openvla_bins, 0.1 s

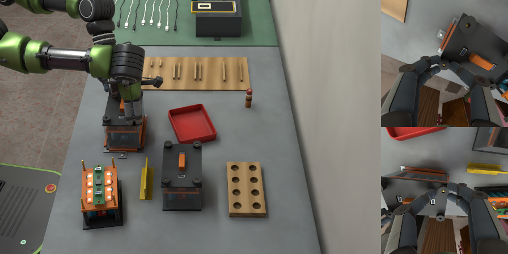R -153 -25 1315, 1 74 68, 19 66 -73, 20, tips 0 -25 146, 12 13 147, -12 12 147. L -224 -108 1405, -1 72 70, 35 66 -67, 16, tips 0 18 146, 12 -16 147, -12 -14 147. Base. Camera 1004, 0 -73 -69

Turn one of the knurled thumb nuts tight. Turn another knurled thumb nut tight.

128 128 128 128 134 135 0 128 135 125 128 123 126 128 123 126 128 128 128 128 135 135 0 128 123 126 128 130 127 128 131 127 128 128 128
